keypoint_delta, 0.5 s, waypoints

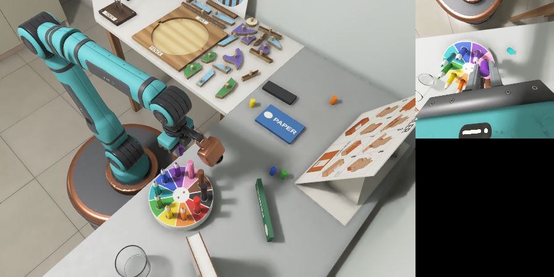R -98 853 510, 0 100 1, 60 -1 80, 20. Base. Camera 1027, -1 84 54, 100 1 0

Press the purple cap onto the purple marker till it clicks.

R486503478509499515486500483 B500500500
